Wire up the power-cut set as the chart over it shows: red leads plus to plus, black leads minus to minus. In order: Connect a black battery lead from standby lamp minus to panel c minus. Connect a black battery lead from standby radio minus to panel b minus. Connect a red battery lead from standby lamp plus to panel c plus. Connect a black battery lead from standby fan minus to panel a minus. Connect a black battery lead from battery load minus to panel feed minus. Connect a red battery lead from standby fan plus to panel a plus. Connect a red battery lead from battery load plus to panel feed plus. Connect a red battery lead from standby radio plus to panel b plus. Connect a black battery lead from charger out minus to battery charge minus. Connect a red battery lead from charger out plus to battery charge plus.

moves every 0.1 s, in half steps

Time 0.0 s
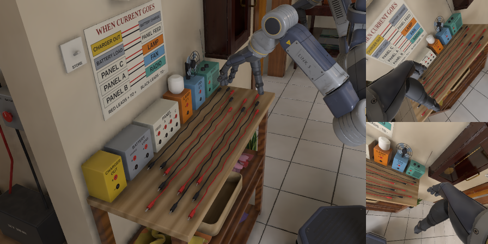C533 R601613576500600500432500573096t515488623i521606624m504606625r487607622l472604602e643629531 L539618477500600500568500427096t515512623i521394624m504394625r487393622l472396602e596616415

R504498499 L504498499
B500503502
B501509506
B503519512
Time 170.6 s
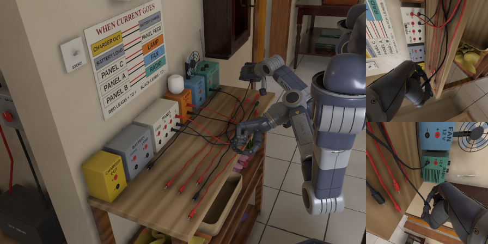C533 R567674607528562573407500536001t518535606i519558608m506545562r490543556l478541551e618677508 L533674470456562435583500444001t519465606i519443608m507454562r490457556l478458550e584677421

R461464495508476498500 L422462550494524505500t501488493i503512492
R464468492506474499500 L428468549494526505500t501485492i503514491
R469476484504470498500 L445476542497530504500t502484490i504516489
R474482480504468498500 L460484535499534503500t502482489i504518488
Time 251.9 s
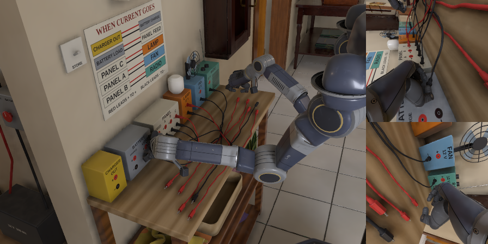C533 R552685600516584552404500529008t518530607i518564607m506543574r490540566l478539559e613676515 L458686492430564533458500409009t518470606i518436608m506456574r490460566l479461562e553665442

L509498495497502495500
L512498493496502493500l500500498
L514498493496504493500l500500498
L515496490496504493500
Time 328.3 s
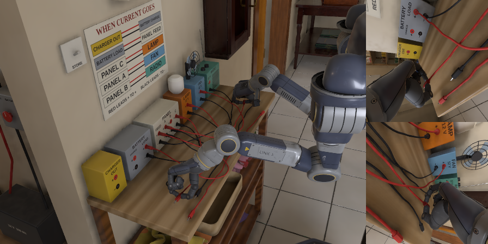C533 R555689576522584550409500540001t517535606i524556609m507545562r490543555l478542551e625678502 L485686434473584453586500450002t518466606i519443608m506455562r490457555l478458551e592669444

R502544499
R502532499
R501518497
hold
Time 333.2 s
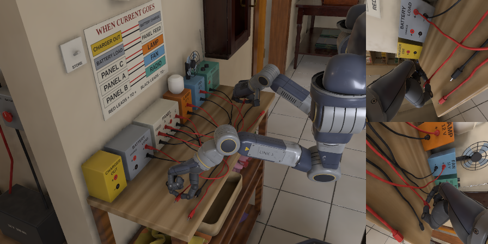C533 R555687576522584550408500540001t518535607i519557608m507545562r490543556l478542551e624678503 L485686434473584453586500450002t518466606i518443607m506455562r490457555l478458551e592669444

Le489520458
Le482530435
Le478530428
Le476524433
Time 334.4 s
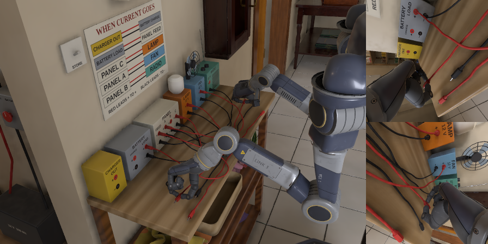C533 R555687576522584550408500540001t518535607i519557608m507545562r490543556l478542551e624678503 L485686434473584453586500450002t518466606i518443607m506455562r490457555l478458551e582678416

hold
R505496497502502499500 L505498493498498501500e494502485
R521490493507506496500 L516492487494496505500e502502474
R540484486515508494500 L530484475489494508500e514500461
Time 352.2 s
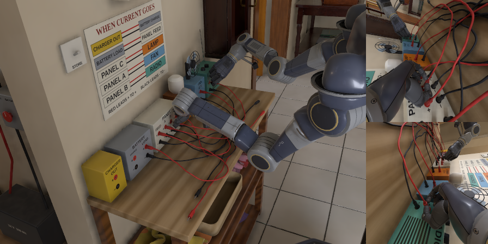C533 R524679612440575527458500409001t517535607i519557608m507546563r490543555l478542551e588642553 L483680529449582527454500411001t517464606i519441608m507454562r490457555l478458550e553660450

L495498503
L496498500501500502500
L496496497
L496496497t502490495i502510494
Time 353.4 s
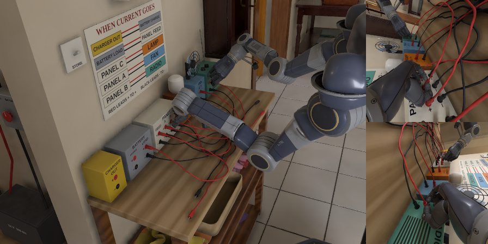C533 R524679612439574528459500409001t517535607i519557608m507546563r490543555l478542551e588643553 L482679529447580528454500411001t519464607i519441608m507455563r490457555l478458550e552660450

R497498499508498520500 L495498498510498519500e522516491
R494496501510500524500 L493498499512498523500
R489496501510500519500 L488496499511500521500
R486496503507500512500 L485496501507500512500
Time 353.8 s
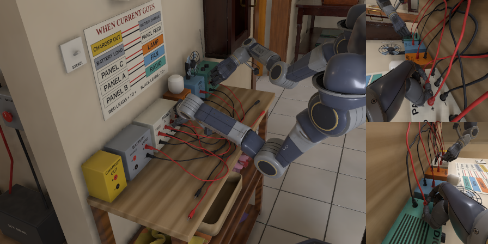C533 R523678613429563532459500409001t517535607i519557608m507546563r490543555l478542551e589646550 L481679530436569533454499411000t520464607i518441608m507455563r490457555l478458550e557664447

R482498505 L481498503
R480498506 L480498504
R482498505 L480498504
R484500504 L481500503
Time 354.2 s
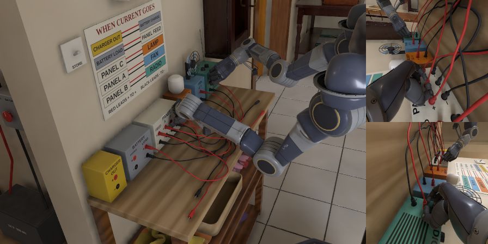C533 R521678613428562532459499409001t518535606i519556608m507546563r490543555l478542551e589645551 L480679531436569533454499411000t520464607i518441607m507455563r490457555l478458550e556663448

R486500503 L482500500
hold
hold
R492502502 L488500499
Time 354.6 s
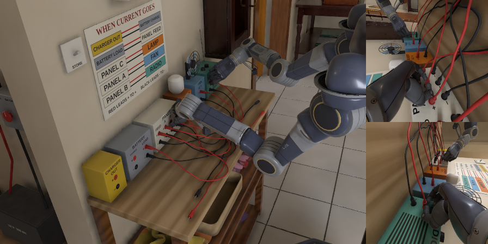C533 R521678613428562532459500409001t518535606i519556608m507546563r490543555l478542551e589645552 L480679531436569533454499411000t521464607i518441607m507455563r490457555l478458550e556663448

R496502500 L491500500
hold
L490500498
Lt499479486
hold
Rt501514492i502487492 L490500498t499486492i503513493
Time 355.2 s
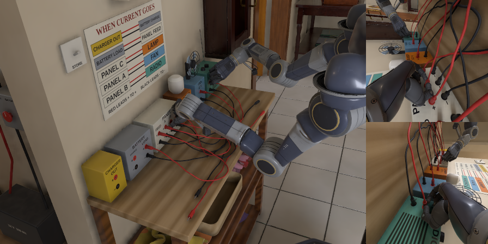C533 R521678613428562532459500409001t518535606i519556608m507546563r490543555l478542551e589645551 L480679530435569533454499411000t520464607i518441607m507455563r490457555l478458550e556663448

R496502500t500503498i500497498 L493500499t500497498i501503498
R497500499t500499500i500501500 L495500498t500501500i500499500
R501498497t499497500i499502500 L499500498t500503500i499497500
R504494495t500496501i500504500 L503498496t500505501i499496500
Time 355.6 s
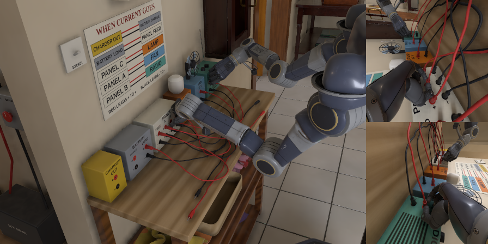C533 R521678613428562532459500409003t518533606i519558608m507546563r490543555l478542551e589645551 L479678531435569533454500411002t521465606i518440607m507455563r490457555l478458550e556663448

R511486492t500495500i499506500m500500501r500499501l500499501 L508494494t500505502
R518478486500502500500t500498500i499505500m500499505r500498504l501498503 L511488490
R525474478500508500500m500499506l501498506 L518478484t500503501
R530476471497514499500m500500506r500498506l501499503 L525472474502494499500t499501499m500501503r500501502l500501501
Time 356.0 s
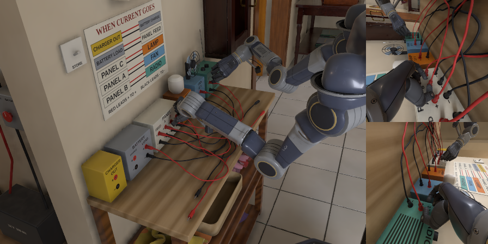C533 R525673610430562535455500411008t518531606i518563608m507545568r490541559l478540555e589649547 L482675528435569533455500411008t520469608i518437607m507455563r490457555l478458550e557665447

R535486464495524498500m500500506r500500504l501498503e494544440 L523480458503482496500t498500498m500500506r500502506l500501503
R535496459492532497500m500499505r500500504l501499503 L520492447502472495500t498500499m500500506r500501504l501502506
R535500455492536497500r500500502l501499503 L514498441502468495500i500499500m500500506r500502504l501501504
R534498457493536499500r500500502 L513498439502466495500t499501500m500501505r500501505l501502504
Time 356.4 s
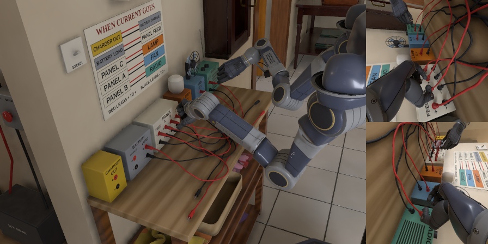C533 R533673602441565547435496424008t518531606i518563608m507544573r490541564l479539558e589660532 L486673517432571520474503403008t518469607i518437607m507456571r490459561l478460555e564670441

R534496457493536499500r500500502l500500502 L515498438502466495500m500501504l501501503
R534496457492536497500 L516498440502468495500
R534498457494536497500m499500501r500499501 L514498441500468496500r500500502l500500502
R534498457495534498500 L514498441500466496500
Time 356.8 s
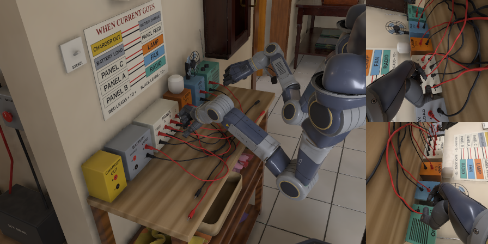C533 R541672594456569558417494445008t518531606i518563608m506544574r490540566l479539560e595669517 L489673503432573504499504400008t518470606i518436607m507457573r490460565l479461559e571674434

R535498459493534499500 L514498441502466495500
R535500459492536497500 L513498439502468495500
R532498458492536497500 L513498439502468495500m500499501
R533498460492536497500 L514498441502468495500
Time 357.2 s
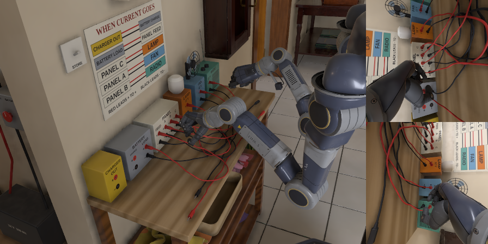C533 R549672585474573563405492469008t518531606i518564608m506544574r490540566l479539560e607675505 L492673490436576489524506403008t518470606i518436607m507457574r490460566l479461559e576676427

R533498460492536497500 L513498439501466493500
R533498460493536499500 L513498439499466494500
R533498460493536499500 L512496442500468496500
R534500462492536497500 L512498442502468495500
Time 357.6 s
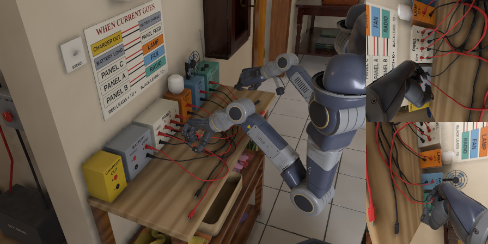C533 R557672577492577564400493497008t518531606i518564608m506544574r490540566l479539560e623678500 L495673476444579475547505412009t518470606i518436607m507456574r490460566l479461559e578677422

R532502463492536497500 L511498440502468495500
R531506464492536497500 L511502440502466495500
R529512465492536497500 L511506443502466495500
R526518468493536499500 L511512447500468496500
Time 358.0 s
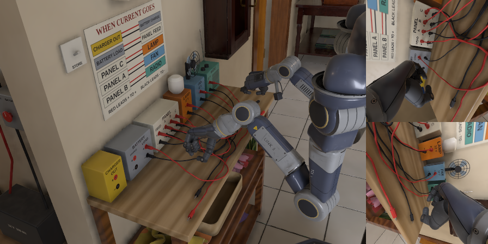C533 R565675569510580559403495524008t518531606i518564608m506544574r490540566l479539560e636678500 L498674463455581463568504427009t518470606i518436607m507456574r490460566l479461559e580678418

R525526471493536499500 L511522451499468494500
R522530473492536497500 L508532455501468493500
R520536474492536497500 L507540458502468495500
R517536477492534497500 L506542463500470496500
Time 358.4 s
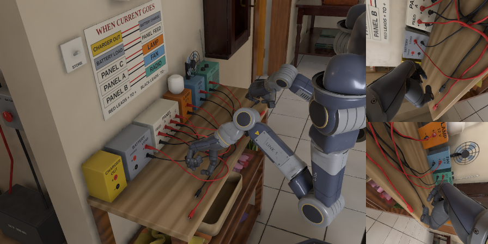C533 R570682563526583549413498549008t518531606i518564608m506544574r490540566l479539560e642677502 L500681453469583454584501445009t518470606i518436607m507456574r490460566l479461559e581678413

R514528484495526498500 L506534472500476496500
R510518488497518499500 L504522482501484497500
L503510492
R504502498 L501502497500498500500
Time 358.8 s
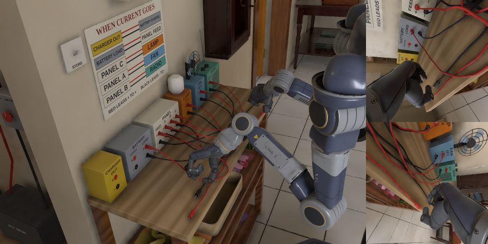C533 R572685561532584545419500558008t518531606i518564608m506544574r490540566l479539560e642677503 L501686450475584452589500454009t518470606i518436607m507456574r490460566l479461559e582678411

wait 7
R502500499
hold
hold
R505510504500498500500
R507522510500494500500e527494508
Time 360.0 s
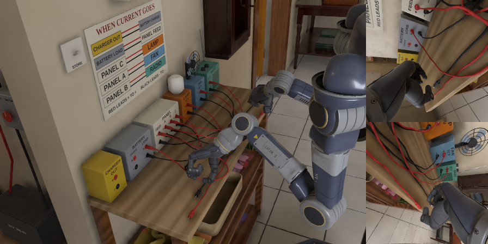C533 R572687562531584545418500557008t518531606i518564608m506544574r490540566l479539560e643677503 L500686450475584452589500454009t518470606i518436607m507456574r490460566l479461559e582678411

R513534516500490500500e540490511
R513538516500490500500e543488509
R510530511500494500500
R502520504
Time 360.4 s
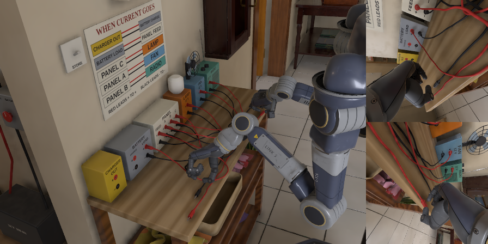C533 R574694565529584546415501552008t518531606i518564608m506544574r490540566l479539560e651674505 L501686450475584452589500454009t518470606i518436607m507456574r490460566l479461559e582678411

R496512502
R492506502
R489500506
R488498507
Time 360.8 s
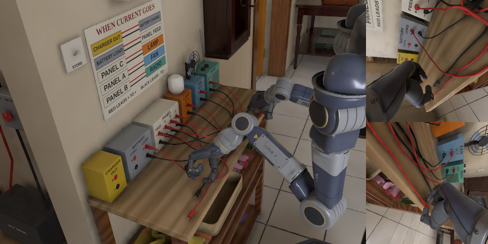C533 R572696566529584546415500552008t518531606i518564608m506544574r490540566l479539560e650675504 L501686450475584452589500454009t518470606i518436607m507456574r490460566l479461559e582678411

R484498508
R482498509
R481498508
R485496506
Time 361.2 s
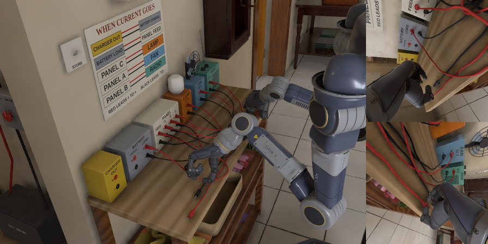C533 R568696568529584546415501552008t517530606i518564608m506544574r490540566l479539560e643676503 L501686450475584452589500454009t518470606i518436607m507456574r490460566l479461559e582678411

R493486504
R503476501
R507464505
R508458519
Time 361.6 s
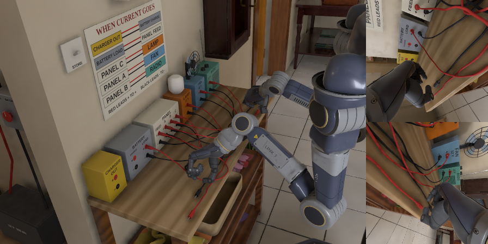C533 R568690570529584546415500552008t518530606i518564608m506544574r490540566l479539560e639677502 L501686450475584452589500454009t518470606i518436607m507456574r490460566l479461559e582678411

R510466549500510500500
R511478573500520500500
R509490570500520500500
R509496552501516502500 L502500499
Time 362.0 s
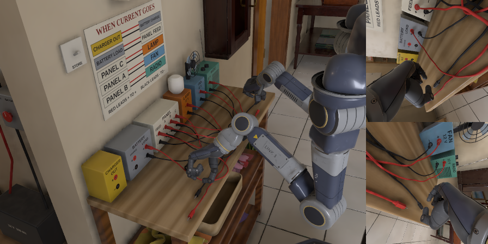C533 R570686583534584542422501562008t518530606i518564608m506544574r490540566l479539560e623678499 L500686450475584452589500454009t518470606i518436607m507456574r490460566l479461559e582678411

R508498528
hold
R502498499502500499500
R499498498
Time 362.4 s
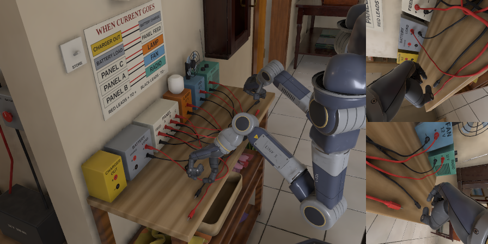C533 R571686586535584542423500564008t518530606i518564608m506544574r490540566l479539560e620677499 L501686450475584452589500454009t518470606i518436607m507456574r490460566l479461559e582678411

hold
hold
hold
hold
R504510503 L500510496
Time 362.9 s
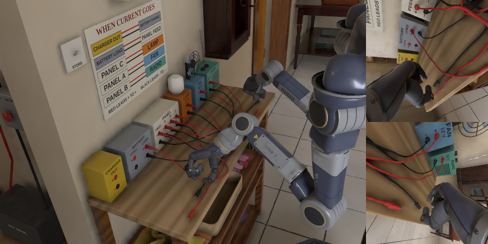C533 R570686586535584542423500564008t518530606i518564608m506544574r490540566l479539560e620677499 L501686450475584452589500454009t518470606i518436607m507456574r490460566l479461559e582678411

R505524506500502500500 L499522494
R507536510 L497534490
R509540509500502500500 L497540490
R508530503 L496532493
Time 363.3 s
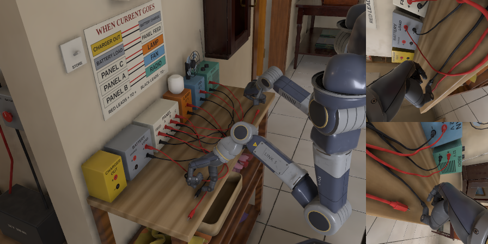C533 R572694588536584541424501565008t518530606i518564608m506544574r490540566l479539560e623678499 L500694448475584452589500454009t518470606i518436607m507456574r490460566l479461559e583678406

R509516495 L497518499
R512506489 L491508505
R518502484 L486502507
R518500484 L484500508
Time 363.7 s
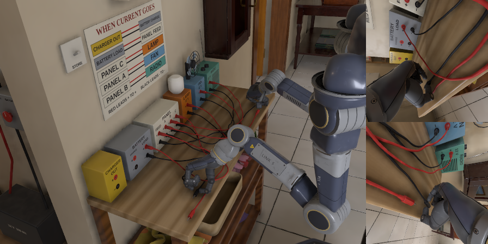C533 R575695585536584541424500565008t518530606i518564608m506544574r490540566l479539560e629678499 L497695449475584452589500454009t518470606i518436607m507456574r490460566l479461559e583678408

R516500487 L486500507
R511504490 L490502503
R506504495 L497504499
R502502499 L502502499
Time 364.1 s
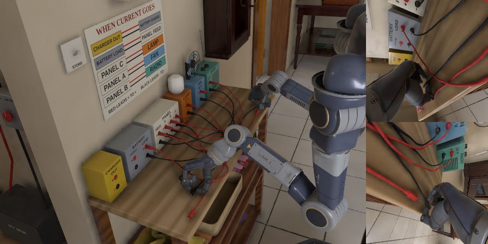C533 R576696584536584541424500565008t518530606i518564608m506544574r490540566l479539560e634678500 L495696450475584452589500454009t518470606i518436607m507456574r490460566l479461559e582678410

R500502500 L504502498
hold
hold
Li500500501
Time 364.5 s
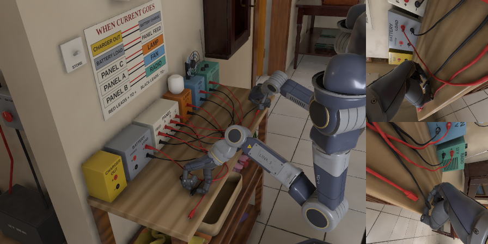C533 R576696584536584541424500565008t517531606i518563607m506544574r490540566l479539560e634678500 L496696450475584452589500454008t518470606i518436607m507456574r490460566l479461559e582678409

hold
Rt500504500i500496500 Lt500496501i500504501
Rt500505500 Lt500495500i500505500
Ri500495500
